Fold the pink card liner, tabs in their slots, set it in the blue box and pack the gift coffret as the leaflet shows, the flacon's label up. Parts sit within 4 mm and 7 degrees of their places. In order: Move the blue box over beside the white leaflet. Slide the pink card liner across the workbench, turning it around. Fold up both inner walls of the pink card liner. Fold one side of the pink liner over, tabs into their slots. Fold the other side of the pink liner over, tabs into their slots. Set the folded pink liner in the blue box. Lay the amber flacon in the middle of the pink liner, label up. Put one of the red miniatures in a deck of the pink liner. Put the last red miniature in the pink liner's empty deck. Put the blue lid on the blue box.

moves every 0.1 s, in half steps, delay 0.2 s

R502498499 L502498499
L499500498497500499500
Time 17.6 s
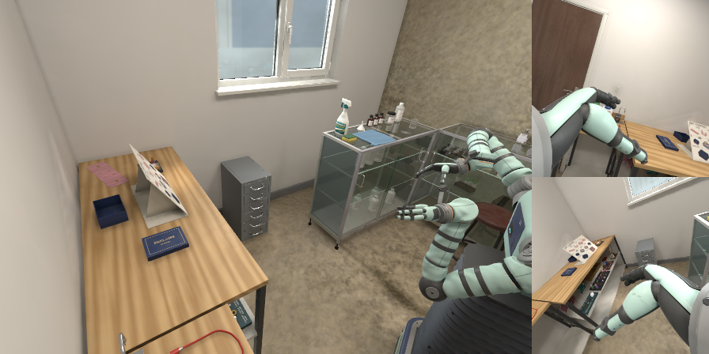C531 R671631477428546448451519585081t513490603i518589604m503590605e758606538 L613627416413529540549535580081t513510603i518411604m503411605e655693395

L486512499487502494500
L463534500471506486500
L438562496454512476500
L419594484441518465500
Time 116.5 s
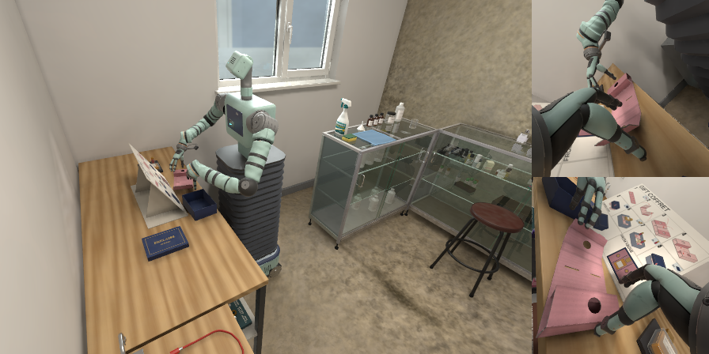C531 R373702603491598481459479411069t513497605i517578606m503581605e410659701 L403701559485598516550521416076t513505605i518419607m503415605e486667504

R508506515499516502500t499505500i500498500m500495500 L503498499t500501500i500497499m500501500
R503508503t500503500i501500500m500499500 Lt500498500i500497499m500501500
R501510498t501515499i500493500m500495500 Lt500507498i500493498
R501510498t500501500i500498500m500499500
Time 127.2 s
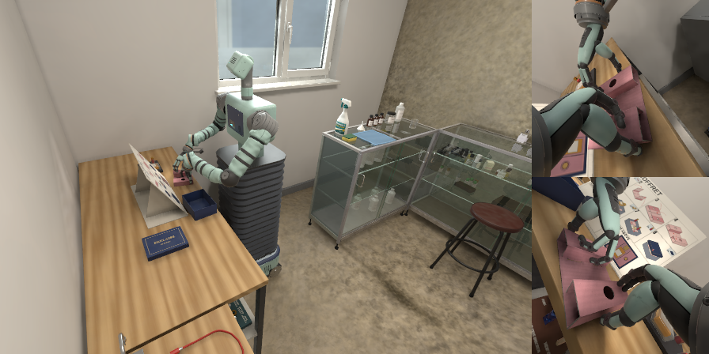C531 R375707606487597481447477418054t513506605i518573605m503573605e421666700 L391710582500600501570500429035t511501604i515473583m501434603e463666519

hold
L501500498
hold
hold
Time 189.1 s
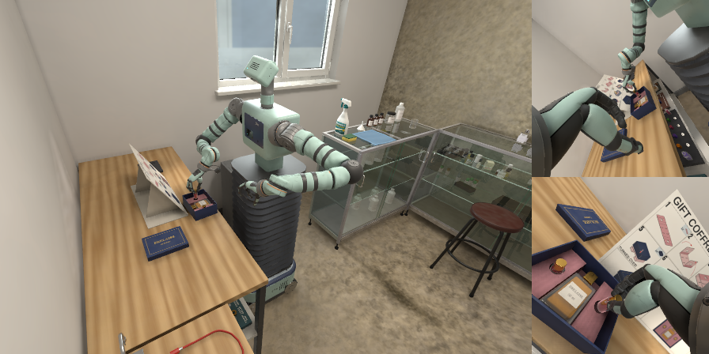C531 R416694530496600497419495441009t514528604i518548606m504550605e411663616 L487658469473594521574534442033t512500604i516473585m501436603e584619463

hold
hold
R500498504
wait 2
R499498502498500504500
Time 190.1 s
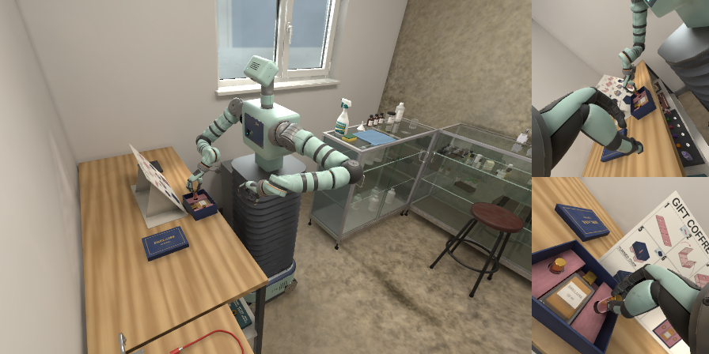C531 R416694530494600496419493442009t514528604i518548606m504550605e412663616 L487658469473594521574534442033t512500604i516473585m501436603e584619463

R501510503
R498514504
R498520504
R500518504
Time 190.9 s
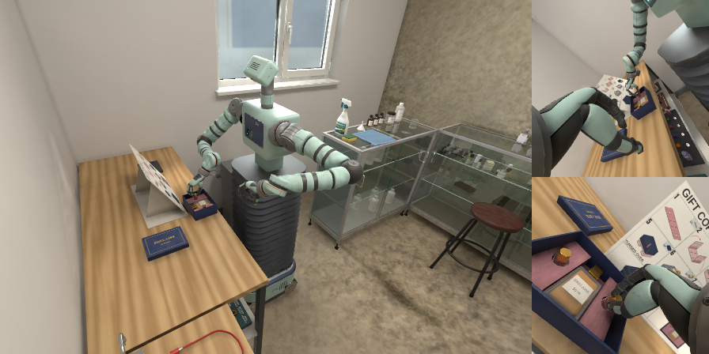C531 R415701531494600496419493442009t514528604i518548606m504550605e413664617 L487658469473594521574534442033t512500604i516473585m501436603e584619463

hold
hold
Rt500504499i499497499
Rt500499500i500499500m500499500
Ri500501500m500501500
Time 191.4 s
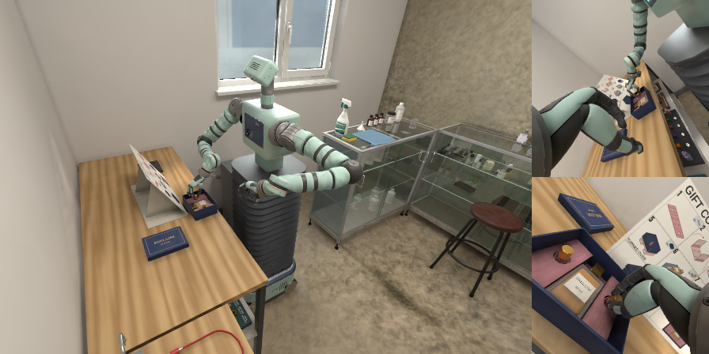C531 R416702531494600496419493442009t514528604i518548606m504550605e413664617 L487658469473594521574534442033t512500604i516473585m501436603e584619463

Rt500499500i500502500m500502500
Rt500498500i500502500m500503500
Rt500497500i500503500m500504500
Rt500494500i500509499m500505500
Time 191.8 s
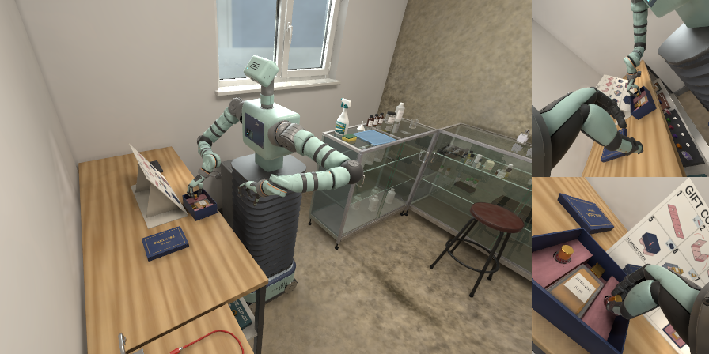C531 R416702531494600496419493442012t514526605i518550606m504552605e413664617 L487658469473594521574534442033t512500604i516473585m501436603e584619463

Rt499496500i500507499
Rt499498500m500503500
hold
R501496503
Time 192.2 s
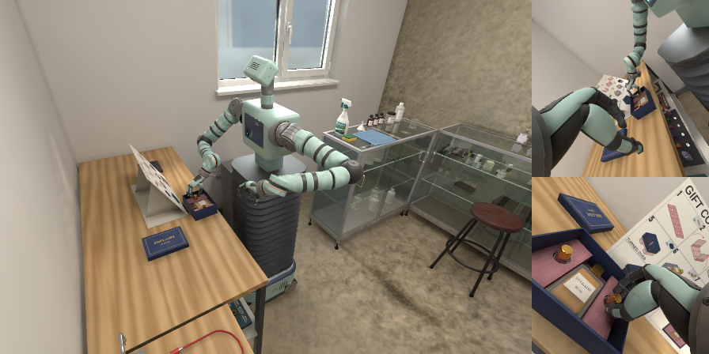C531 R415702531494600496419493442023t514521605i518557605m504556605e413664617 L487658469473594521574534442033t512500604i516473585m501436603e584619463

hold
R501484503
R501462503e492492494
R501450503
R501450503
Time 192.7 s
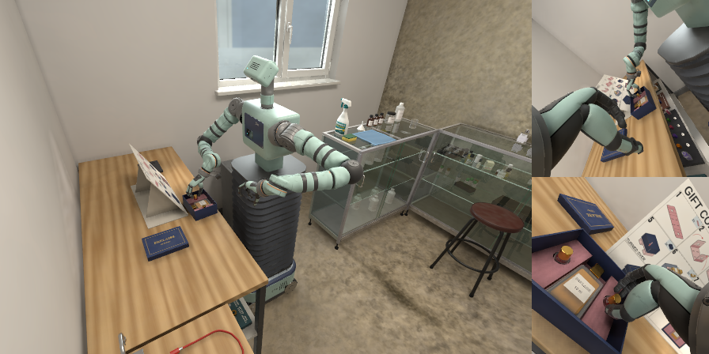C531 R416700531494600496419493442024t513521605i518558605m504558605e412663617 L487658469473594521574534442033t512500604i516473585m501436603e584619463

R501462503
R501480503
hold
hold
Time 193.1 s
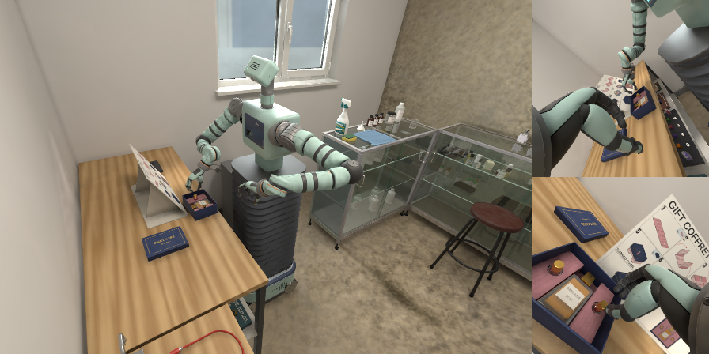C531 R416691531494600496419493442024t513521605i518558605m504558605e412663616 L487658469473594521574534442033t512500604i516473585m501436603e584619463

hold
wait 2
R502498501
hold
R499498502
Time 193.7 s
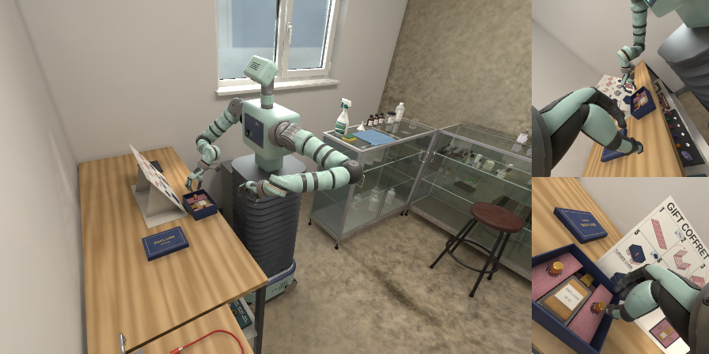C531 R416691530494600496419493442024t513521605i518558605m504558605e412663615 L487658469473594521574534442033t512500604i516473585m501436603e584619463

hold
hold
B500501499
B499507491
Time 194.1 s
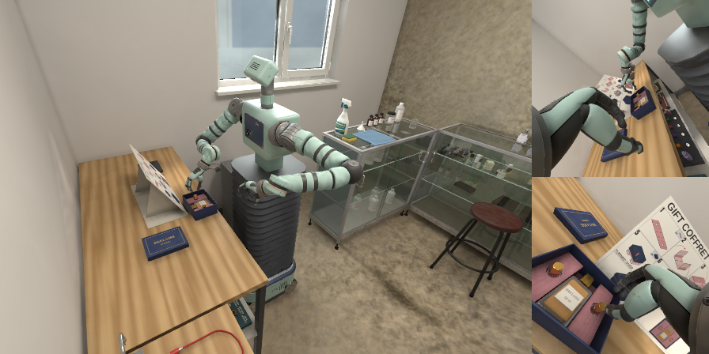C531 R416691530494600496419493442024t513521605i518558605m504558605e412663615 L487658469473594521574534442033t512500604i516473585m501436603e584619463

B496517476
B494528459
B493537446
B492543439
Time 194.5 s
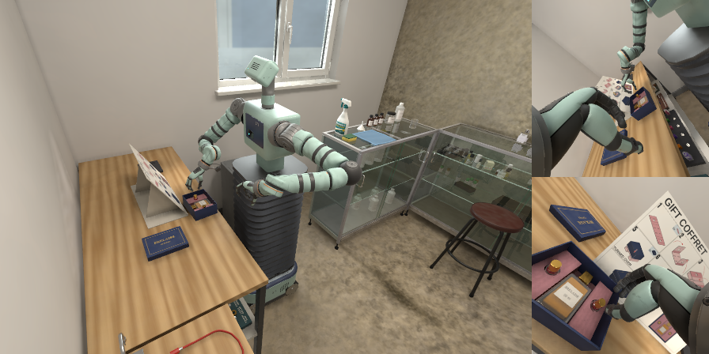C531 R417691533494600496415493448024t513521605i518558605m504558605e420663617 L484657467475594522570533436033t512500604i516473585m501436603e581619452

B491545436
B492544437
B493539444
R495500507500500500500 B494530456
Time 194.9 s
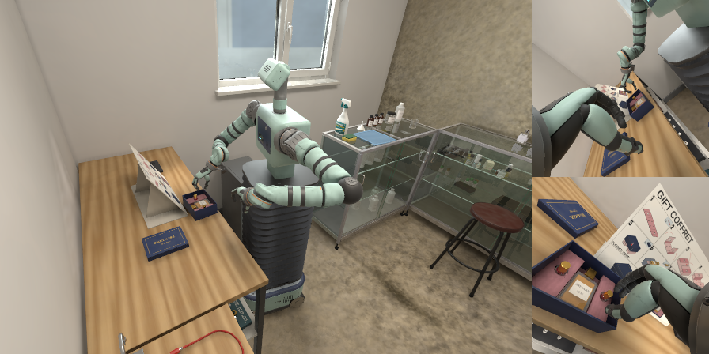C531 R426691533493600498407492465024t513521605i518558605m504558605e443663617 L479658455479594528556534424033t512500604i516473585m501436603e569619425

B496519472
B499508488
hold
hold
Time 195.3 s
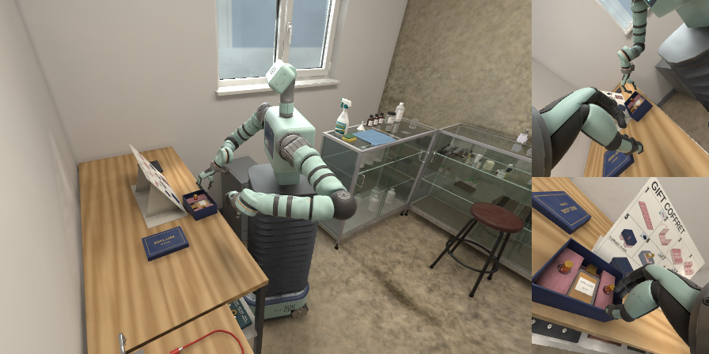C531 R428691534493600499404492474024t513521605i518558605m504558605e454663616 L474658451482594529548534420033t512500604i516473585m501436603e561618412

hold
R504496496
hold
hold
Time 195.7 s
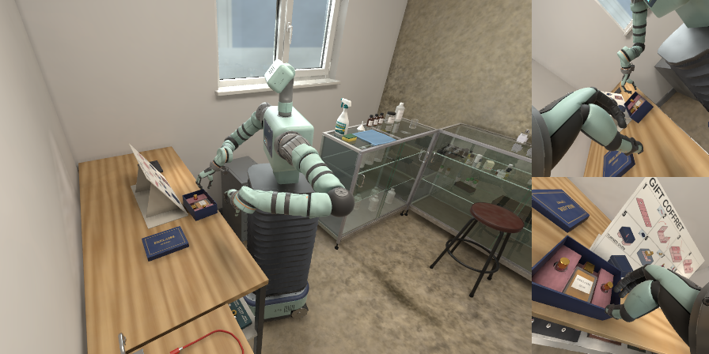C531 R428691535493600498404493474024t513521605i518558605m504558605e454663616 L473658452482594529549534419033t512500604i516473585m501436603e562619412

hold
hold
hold
L480510504498500498500
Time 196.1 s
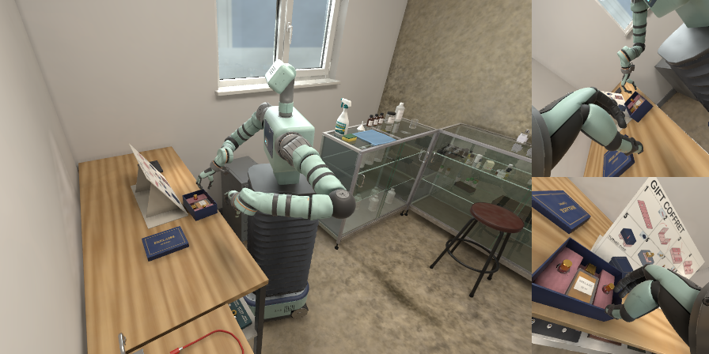C531 R428691535493600499404493474024t513521605i518558605m504558605e454663616 L473658452482594529549534420033t512500604i516473585m501436603e562619412

L455526504494500497500
L433538504492500495500
L415548507490498495500
L403554508486498495500
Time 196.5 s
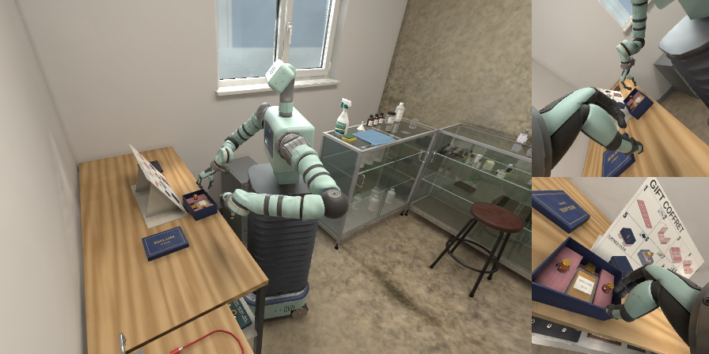C531 R428691535493600499404492474024t513521605i518558605m504558605e454663616 L465664452485595526549530418033t512500604i516473585m501436603e550618409

L399556507486498495500
L401556510486498495500
L401556511487498493500
L399556509487498493500
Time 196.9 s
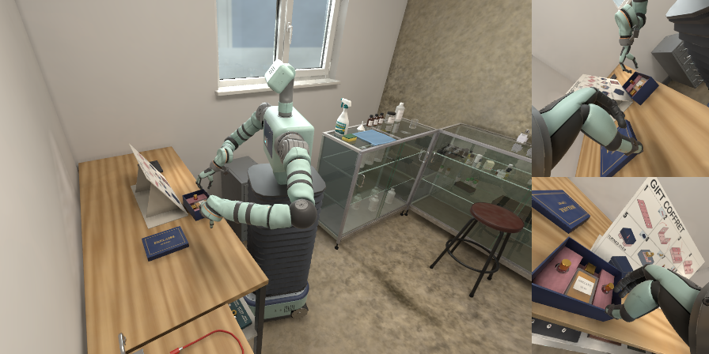C531 R428691535493600499404493474024t513521605i518558605m504558605e454663616 L443677453490598518551521417033t512500604i516473585m501436603e527630409

L399556509486498495500
L399558509486500495500
L401558510486500495500
L405554510486498497500
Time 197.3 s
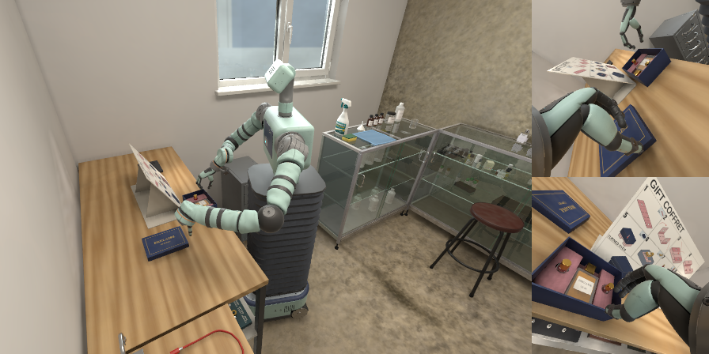C531 R428691535493600499404493474024t513521605i518558605m504558605e454663616 L420691454496599509552510415033t512500604i516473585m501436603e503641418

L413548511488498497500
L435536508490498497500
L457524506492498497500
L480512504
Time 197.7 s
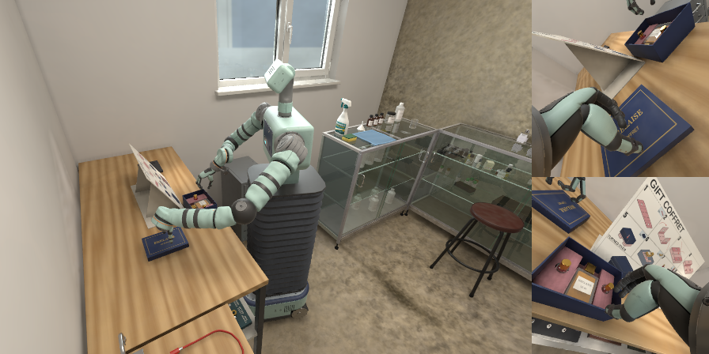C531 R428691535493600499404493474024t513521605i518558605m504558605e454663616 L401702455500600502553502415033t512500604i516473585m501436603e483644433

hold
L502496500498500502500
hold
hold
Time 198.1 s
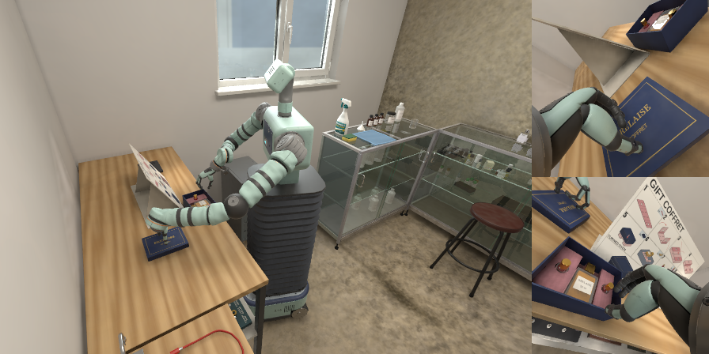C531 R428691535493600499404493474024t513521605i518558605m504558605e454663616 L398704456500600500553500415033t512500604i516473585m501436603e479644436

hold
Lt500501500i500497503
Lt500508499i502479514m500492500
Lt500520494i502448517m500480499
Lt499526489i503428505m501463494
Lt499523487i500438492m502464491
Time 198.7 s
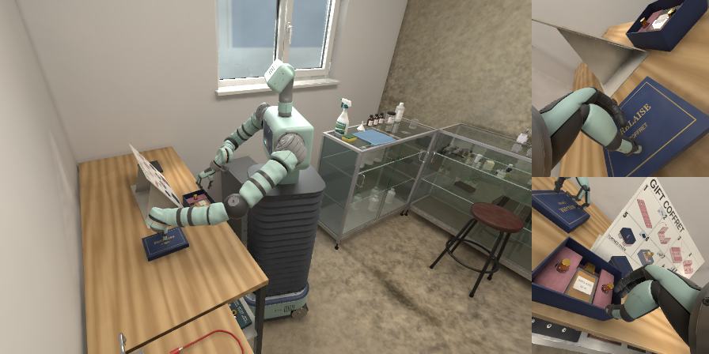C531 R428691535493600499404493474024t513521605i518558605m504558605e454663616 L398704455500600500553500415044t512504604i517462594m501433603e479644436

Lt500514490i499464487m503475491
Lt501506494i499486491m502486492
Lt501502496i499495496m501493495
Lt501501498
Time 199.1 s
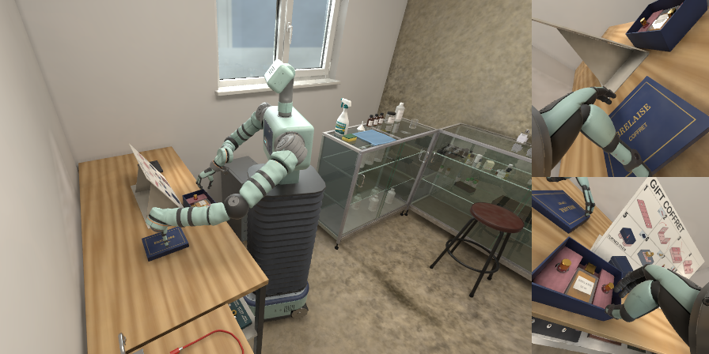C531 R428691535493600499404493474024t513521605i518558605m504558605e454663616 L398704455500600500553500415081t512530592i518393592m503395595e479644436

L504508502
L508526505
L508534505
L504534502
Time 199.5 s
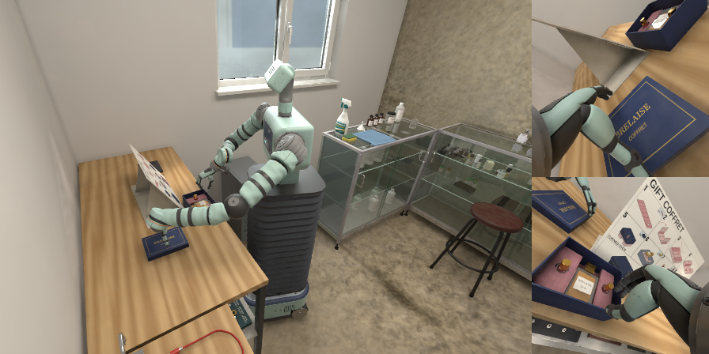C531 R428691535493600499404493474024t513521605i518558605m504558605e454663616 L399706455500600500553500415081t513531589i518390590m504389591e479645437

L504524502
hold
L502500500
L502498500
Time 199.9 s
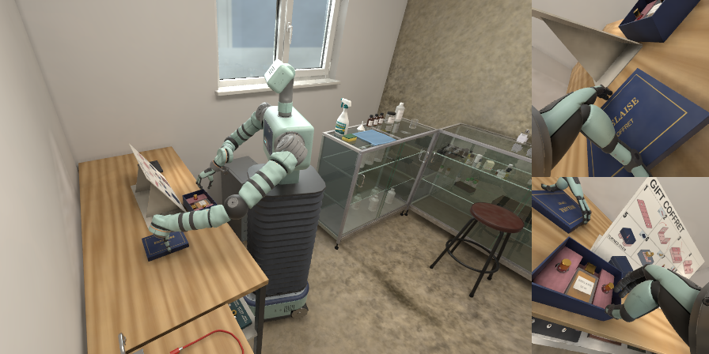C531 R428691535493600499404493474024t513521605i518558605m504558605e454663616 L399713456500600500553500415081t513531589i518390590m504389591e479647440

hold
L502498502t500495505i500506505m500506505
Lt500490509i500511509m500511509
Lt500492508i500512509m500512509
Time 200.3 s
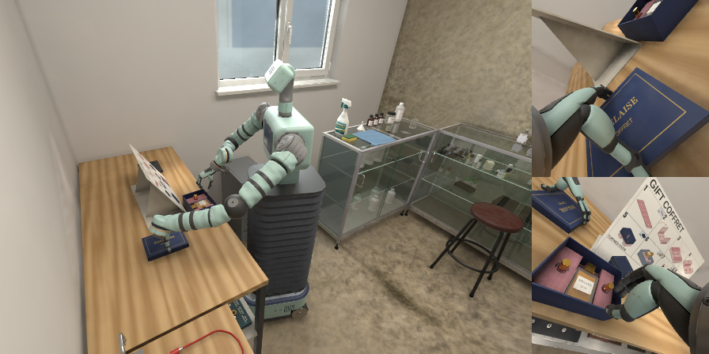C531 R428691535493600498404493474024t513521605i518558605m504558605e454663616 L399713456500600499553499415081t513531589i518390590m504389591e478647440

Lt500498501i500502500m500501500
Lt499497501i500503501
hold
Li500504502
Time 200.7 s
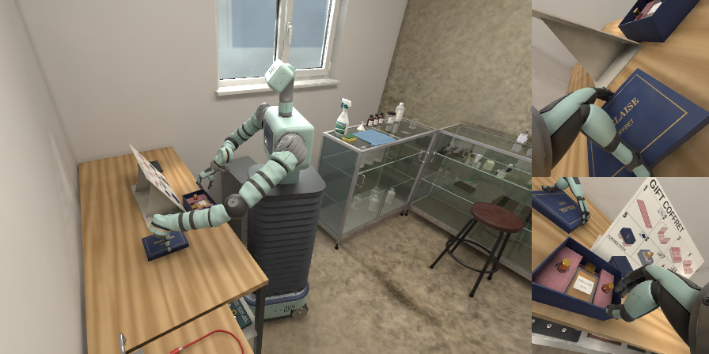C531 R428691535493600498404493474024t513521605i518558605m504558605e454663616 L399712456500600499553499415081t513530591i518393593m503393596e478647440

Lm500502500
hold
hold
L508500503502494500500
L520500506502482500500
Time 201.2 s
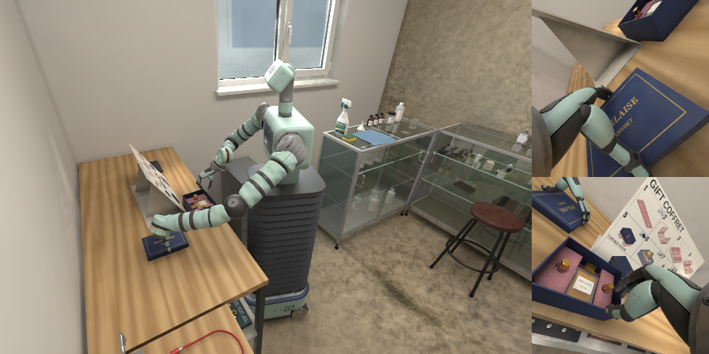C531 R428691535493600498404493474024t513521605i518558605m504558605e454663616 L399712456500600499553499415081t513530591i518393592m503393594e478647440

L527500508500474500500t502497502
L531500509502472502500
L533500509502470502500
L533500511502470500500
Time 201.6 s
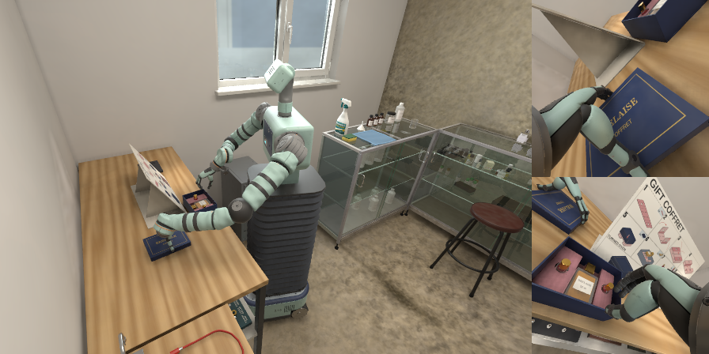C531 R428691535493600498404493474024t513521605i518558605m504558605e454663616 L403712457501600499565499424081t511530590i518393592m504393593e487649433

L531500511502470500500t504496503i499504503
L531502511500470500500
L533502511500468500500
L533500511502468500500
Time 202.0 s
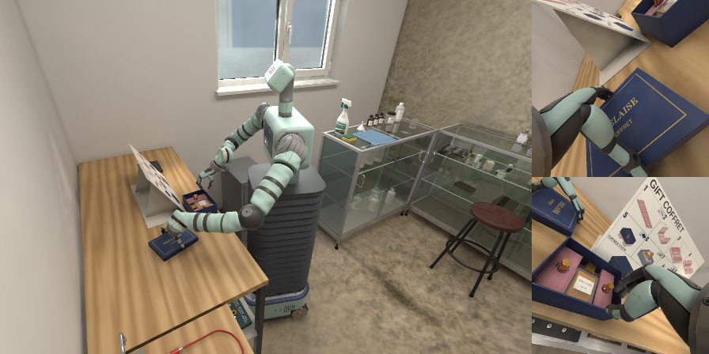C531 R428691535493600499404493474024t513521605i518558605m504558605e454663616 L409712459501600499580499440081t512530590i518393592m504393593e495649426

L531502513502470502500
L531502511500470502500
L533502511500470500500
L531502511502470500500
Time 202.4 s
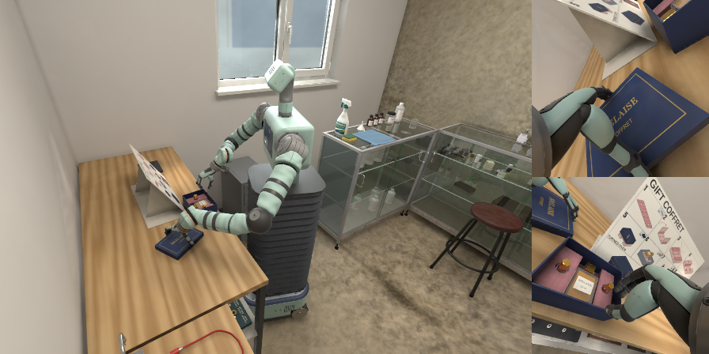C531 R428691535493600499404493474024t513521605i518558605m504558605e454663616 L416712461500600499592499460081t513530590i517392592m503393593e503650424

L531502511500468500500
L531502511500468500500
L531502511500470502500
L531502511500470502500
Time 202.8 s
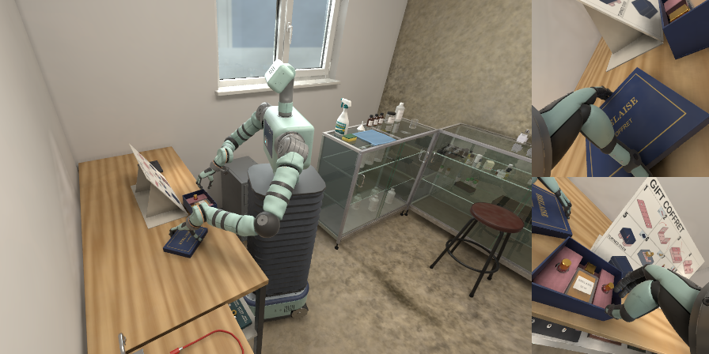C531 R428691535493600499404493474024t513521605i518558605m504558605e454663616 L422712463501600500598499482081t513530590i517392592m503393593e509655425

L533502511500470500500
L531504511500468500500
L531504511498468502500
L533502511498470502500m499503502
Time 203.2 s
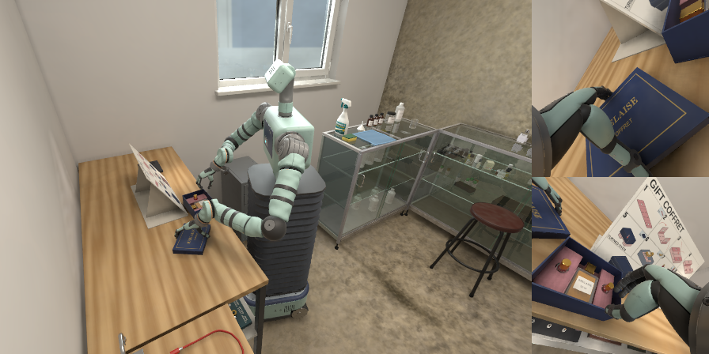C531 R428691535493600499404493474024t513521605i518558605m504558605e454663616 L429712465501600500600499504081t513530590i517392592m504393593e515661428

L533502511500470500500
L531502511500468500500
L531502511498468502500
L531502511498470502500
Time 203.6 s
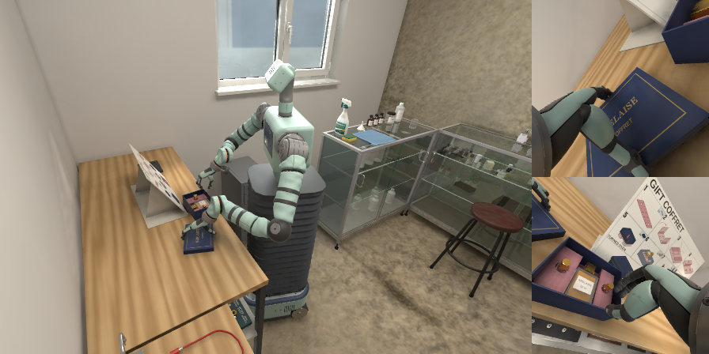C531 R428691535493600499404493474024t513521605i518558605m504558605e454663616 L435712467501600500596499527081t513530590i517392592m503393594e521668433

L531502511500470500500
L529502511500472500500
L521500508498480500500
L512500505498490500500
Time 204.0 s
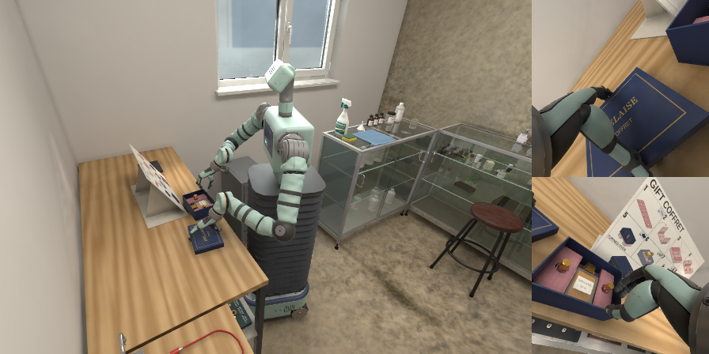C531 R428691535493600499404493474024t513521605i518558605m504558605e454663616 L441712469501600501588499547081t514530590i517392592m503393594e526674441

hold
hold
E502500
Lt500496503m500502501 E517501
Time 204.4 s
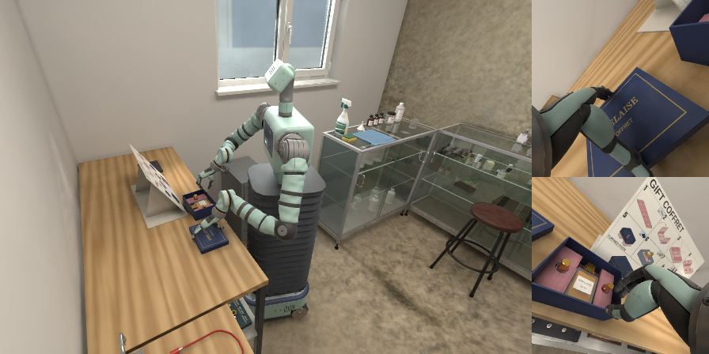C531 R428691535493600498404493474024t513521605i518558605m504558605e454663616 L443712469501600500585499553081t514530590i517392592m503393594e526676443

E546501
E580501
E608501
E625501
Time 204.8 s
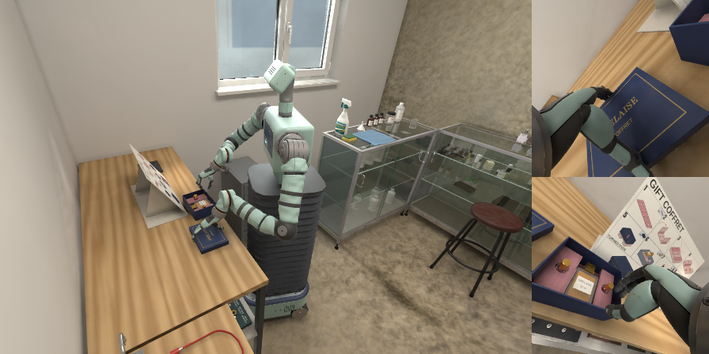C531 R428691535493600498404493474024t513521605i518558605m504558605e454663616 L443712469501600500585499553081t514530591i517392592m503393594e526676443

E626501
E612501
E583501
E548501
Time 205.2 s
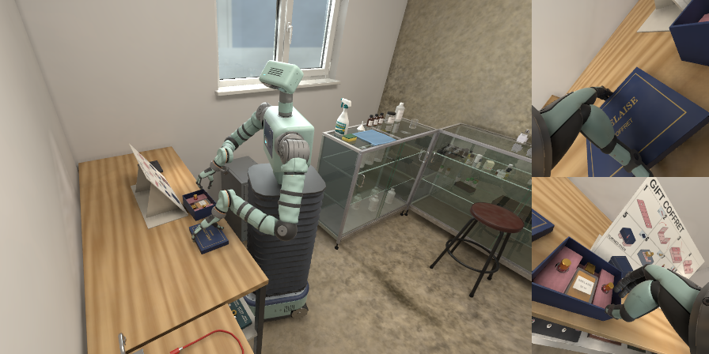C531 R428691535493600498404493474024t513521605i518558605m504558605e454663616 L443712469501600500585499553081t514530591i517392592m503393594e526676443

hold
hold
Lt499497502i500504502
hold
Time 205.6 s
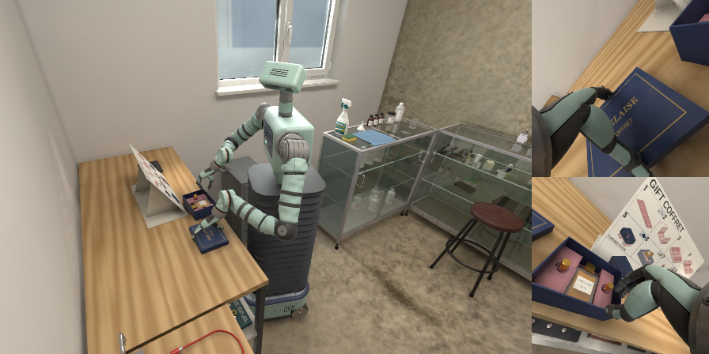C531 R428691535493600498404493474024t513521605i518558605m504558605e454663616 L443712469501600500585499553081t514530591i517392592m503393594e526676443

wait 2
L501498502500500500500
hold
L503498500
hold
L501498502
